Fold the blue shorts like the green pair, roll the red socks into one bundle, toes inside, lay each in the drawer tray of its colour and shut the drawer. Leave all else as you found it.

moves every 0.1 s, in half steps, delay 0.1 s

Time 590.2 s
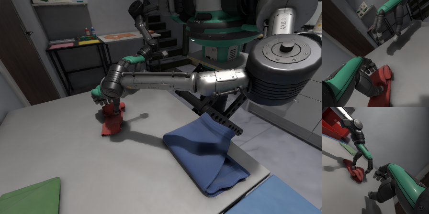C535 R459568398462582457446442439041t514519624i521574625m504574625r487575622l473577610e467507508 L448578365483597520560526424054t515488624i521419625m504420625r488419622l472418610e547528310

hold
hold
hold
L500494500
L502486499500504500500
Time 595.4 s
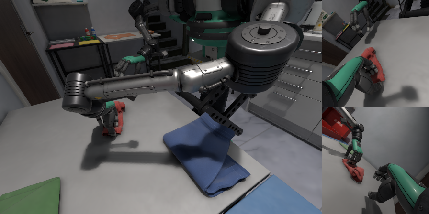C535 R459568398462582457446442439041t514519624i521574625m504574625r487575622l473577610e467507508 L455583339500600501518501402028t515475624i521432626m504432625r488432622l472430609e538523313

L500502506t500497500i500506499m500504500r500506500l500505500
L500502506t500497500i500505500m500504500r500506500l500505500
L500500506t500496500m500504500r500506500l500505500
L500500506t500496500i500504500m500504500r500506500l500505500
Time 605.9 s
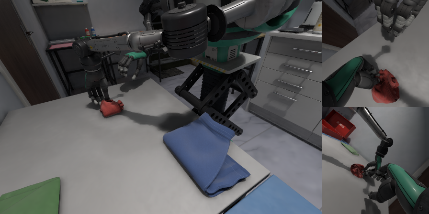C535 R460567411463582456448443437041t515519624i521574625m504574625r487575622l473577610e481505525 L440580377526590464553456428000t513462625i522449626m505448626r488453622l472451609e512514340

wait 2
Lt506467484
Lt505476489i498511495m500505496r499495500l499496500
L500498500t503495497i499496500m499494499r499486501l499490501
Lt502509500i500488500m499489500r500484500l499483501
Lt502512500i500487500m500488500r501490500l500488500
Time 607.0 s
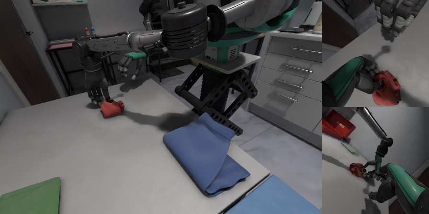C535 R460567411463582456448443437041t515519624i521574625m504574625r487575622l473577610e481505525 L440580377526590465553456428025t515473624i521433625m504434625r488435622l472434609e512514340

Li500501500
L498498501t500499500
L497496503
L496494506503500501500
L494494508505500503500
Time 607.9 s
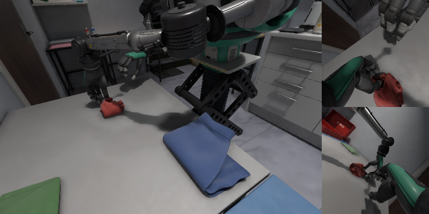C535 R460567411463582456448443437041t515519624i521574625m504574625r487575622l473577610e481505525 L438578380524592468555460426022t515472624i521435625m504435625r487434622l472432609e512514340

L492474509511500507500
L497482503508500506500
hold
L500500500
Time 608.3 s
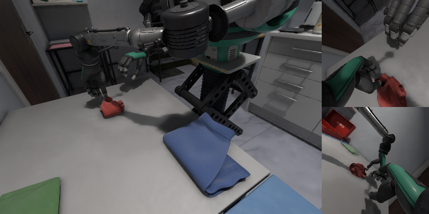C535 R460567411463582456448443437041t515519624i521574625m504574625r487575622l473577610e481505525 L436574382519594474556467424022t515471624i521435625m504435625r487434622l472432609e513514338

Le498492501
hold
hold
hold
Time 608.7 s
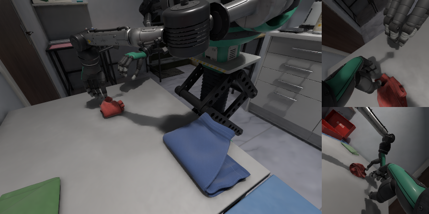C535 R460567411463582456448443437041t515519624i521574625m504574625r487575622l473577610e481505525 L436574382519595474556467424022t515471624i521435625m504435625r487434622l472432609e513513338

hold
L502492499503500501500t500504500i500496500m500496500r500497500l500497500
L501484497506500504500t500510500i500491500m500491500r500491500l500491500
L502474493511500509500t500514500i500486500m500486500r500489500l501489500
L503470491514500512500t500517500i500484500m500485500r500488500l500484500
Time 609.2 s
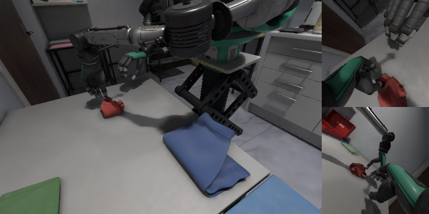C535 R460567411464582456448443437041t515519624i521574625m504574625r487575622l473577610e481505525 L436572382516596477557472423040t515480624i521426625m504426625r487426622l473423609e514513335

L507474489516500512500t500517500i500483500m500483500r500486500l500484499
L509480489516500512500t500517500i500484500m500483500r500483500l500485497
L510482486516500512500i500489500r500485500
L510484484517500513500l500495498
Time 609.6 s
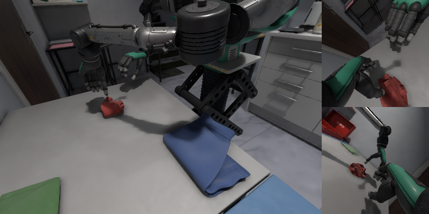C535 R460567411464582456448443437041t515519624i521574625m504574625r487575622l473577610e481505525 L437568380509599487559484421078t515499624i521407625m504407626r487409622l473406607e518514329

L513486481519500513500
L514490479518500511500
L515490476516500512500
L517492475516500512500
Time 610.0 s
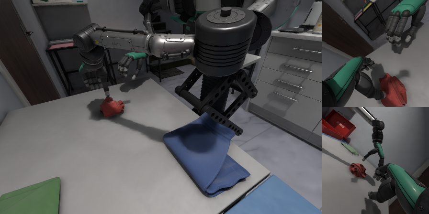C535 R460567411463582456448443437041t515519624i521574625m504574625r487575622l473577610e481505525 L440565376499600501559501419084t515503624i521404625m504404625r487403622l472402606e528518319

L517496480514500510500
L512500486510500505500
L506500494505500503500
hold
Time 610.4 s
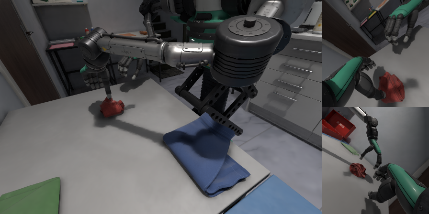C535 R460567411463582456448443437041t515519624i521574625m504574625r487575622l473577610e481505525 L442564373494599508559510420084t515503624i521404625m504404625r487403622l472402606e534520315

hold
hold
L503504497t500505500i500495500m500495500r500495500l500497498
L506508494t500510499i500493500m500490500r500490500l500493496
L512516492497500499500r500492500
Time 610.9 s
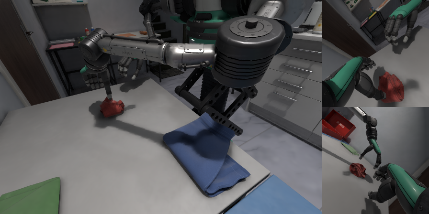C535 R460567411463582456448443437041t515519624i521574625m504574625r487575622l473577610e481505525 L443565373494599508559510420095t515508624i521398625m504398626r487398622l473401605e534521315

L514520491i500496499e510502492
L513524494l499497498e510500492
L509526495
L506528498497500499500
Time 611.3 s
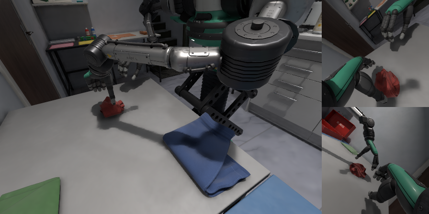C535 R460567411463582456448443437041t515519624i521574625m504574625r487575622l473577610e481505525 L445569371495600507559509420096t515512623i521395624m504394625r487394622l473398604e536521314

L504528499
L502526499
L502528499
L502530499499500498500
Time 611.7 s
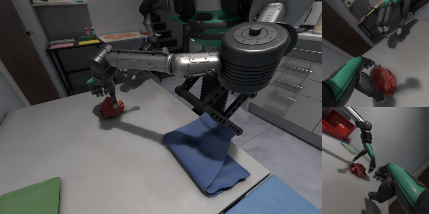C535 R460567411463582456448443437041t515519624i521574625m504574625r487575622l473577610e481505525 L445575371495600506559508420096t515513623i521394624m504394625r487394622l473399604e537523315

L502530499
L500524500
L500518500498500501500
hold
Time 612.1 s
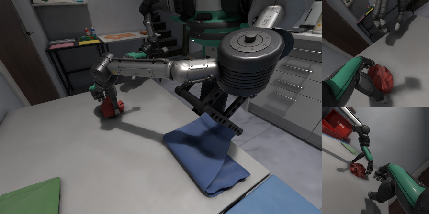C535 R460567411463582456448443437041t515519624i521574625m504574625r487575622l473577610e481505525 L445580371496600506559507420096t515513623i521394624m504394625r487394622l473399604e536525316

hold
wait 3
Lt500490502i500505501m500505500r500505500l500506503
L500500500t500484502i500511501m500511500r500511500l500511505
Lt500485501i500512501m500512500r500511499l500511504
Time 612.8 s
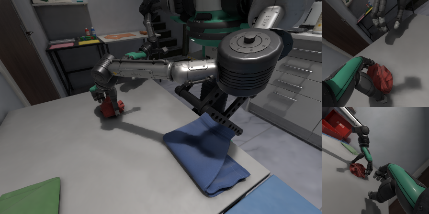C535 R460567411463582456448443437041t515519624i521574625m504574625r487575622l473577610e481505525 L445581371496600505559507420096t515510624i521396625m504395625r487395622l473401605e536526316

Lt500490500i500511500m500512500r500510499l500511502
Lt500491500i500511500m500512500r500511500l500504501
Lt500495500i500510500m500512500r500511500l499503500
Lt500496500i500504500m500505500r500505500
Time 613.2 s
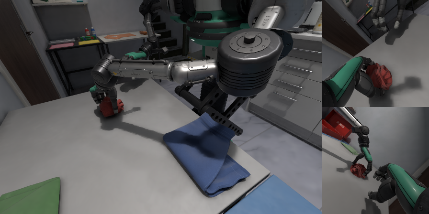C535 R460567411463582456448443437041t515519624i521574625m504574625r487575622l473577610e481505525 L445581371496600505559507420064t515492625i521414626m504413625r487412622l473414609e536526316

L502500499t500498500i500503500m500503500r500504500
Lt500498500
Lt500501500i500501500r500504500l500502500
L500502500t500489499i500506499m500504499r500506500l500505500
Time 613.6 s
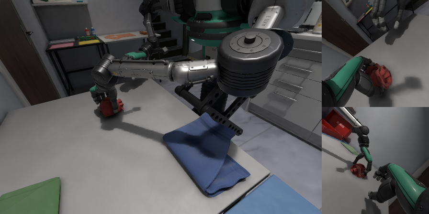C535 R460567411463582456448443437041t515519624i521574625m504574625r487575622l473577610e481505525 L446581371496600505559506420058t515490625i521418626m504418625r487417622l472416609e537526316

Lt501477497i500512499m500507499
Lt502475495i500513498m500508498r500505500l500505500
Lt501486497i500510499m500508499r500507500l500507500
L502500499t500497500m500507500r500509500l500509500
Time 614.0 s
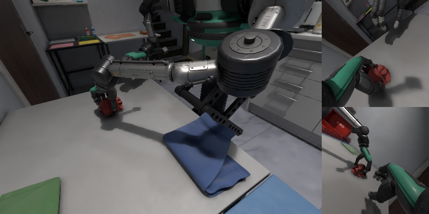C535 R460567411463582456448443437041t515519624i521574625m504574625r487575622l473577610e481505525 L446582371496600505559507420026t516468622i521429624m504425624r487424622l472422609e537526316

Lt499504502i500502501r500508500l500507500
Lt499504502m500503501r500506500l500506500
Lt500503501i500502500m500502500r500504500l500504500
L500502500m500503500r500504500l500504500
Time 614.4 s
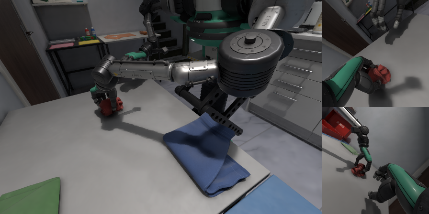C535 R460567411463582456448443437041t515519624i521574625m504574625r487575622l473577610e481505525 L446582371496600505559507420026t515472624i521431625m504431625r487434622l472432609e537526316

Lt500501500l500503500
Lt500501500i500501500
hold
Lt500501500r500501500
hold
Lt500497500i500502500m500501500
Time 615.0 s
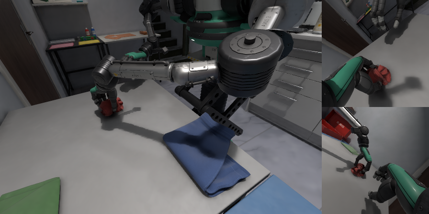C535 R460567411463582456448443437041t515519624i521574625m504574625r487575622l473577610e481505525 L446582371496600505559507420028t516475624i521433625m504433625r487437622l472435609e537526316

Lt500492499i500504500m500502500
Lt500490498i500505499m500503500
Lt500491498i500506499m500504500r500502500l500502500
Lt500492498m500504499r500503500
Li500505499l500502500
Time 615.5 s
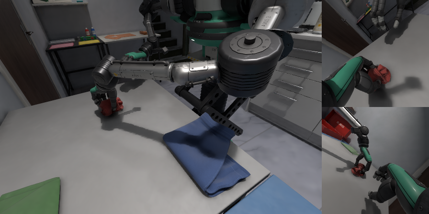C535 R460567411463582456448443437041t515519624i521574625m504574625r487575622l473577610e481505525 L446582371496600505559507420020t515469623i521435625m504435625r487438622l472436609e537526316

Lm500503499r500502500l500502500
Lt500495499
Lt500497500i499503500
Lt500498500r500502499
Lt500498500m500502500l500501500
Lt500498500r500502500l500502500
Lt500499500
Lr500502500
hold
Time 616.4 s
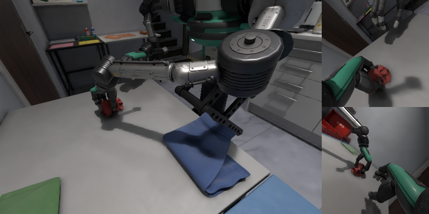C535 R460567411463582456448443437041t515519624i521574625m504574625r487575622l473577610e481505525 L446582371496600505559507420020t515472624i521436626m503437625r487442622l472441609e537526316

L500496500i500502500
L500490500t500498500
L499482498
L499474498l500501500
L500468500500498500500r501502500
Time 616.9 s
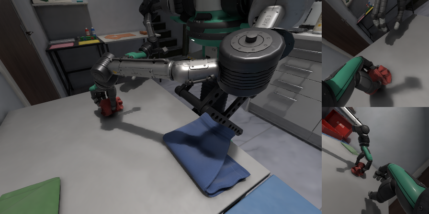C535 R460567411463582456448443437041t515519624i521574625m504574625r487575622l473577610e481505525 L446579370496600505559507420021t515472625i521437626m504437625r487442622l472441609e537525315

L501468502m500502500
L500468500
L500466500
L500466500
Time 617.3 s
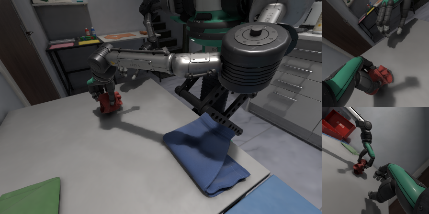C535 R460567411463582456448443437041t515519624i521574625m504574625r487575622l473577610e481505525 L446572371496600505560506420020t515472625i521437626m503438626r488443622l472442609e537522314

L500468500502498499500l500501500
L499472498e498482494
L500478500
L500486500
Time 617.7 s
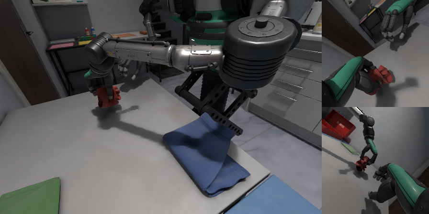C535 R460567411463582456448443437041t515519624i521574625m504574625r487575622l473577610e481505525 L446567370496600505561507421020t515472625i521437626m503438626r488443622l472443609e536519313

hold
hold
hold
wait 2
R496498508501502502500 L503496501
